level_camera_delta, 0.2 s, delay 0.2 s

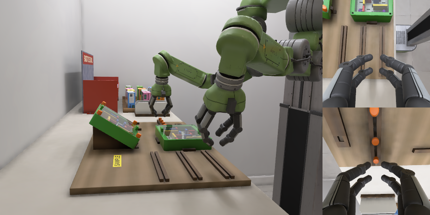R -3 210 1254, -4 97 25, -99 0 -15, 22, tips 18 -19 147, 18 19 147, -18 20 147, -18 -19 147. L 140 168 654, -7 91 42, 99 1 15, 16, tips 18 16 146, 18 -16 146, -18 -16 146, -18 15 147. Base. Camera 277, 0 15 99, 100 -2 0

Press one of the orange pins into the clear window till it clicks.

R500506499500500500501i500500500m500500500r500500500 L500500500500500500499t500500500i500500500m500500500r500500500 B500500500
